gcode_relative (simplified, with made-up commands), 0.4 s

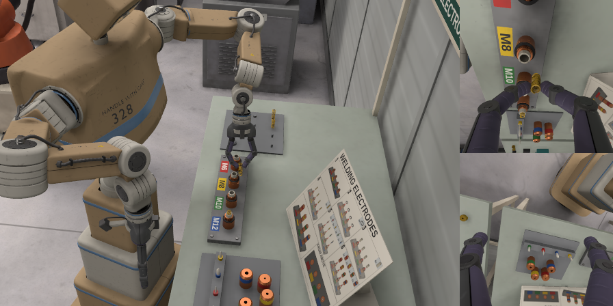R 318 -343 275, 0 0 -100, -50 87 0, 126, tips 0 -74 146, 0 74 147. L 349 200 131, 14 -27 -95, 90 44 1, 10, tips 0 13 146, 0 -14 147. Base. Camera 758 -942 1245, -27 70 -66, 92 39 4

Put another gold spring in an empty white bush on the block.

T1 G91 G1 X0.0 Y-0.8 Z-0.3
T2 G91 G1 X-0.9 Y-58.3 Z-2.5 A-2.6 B-0.9 C0.2 S0.0
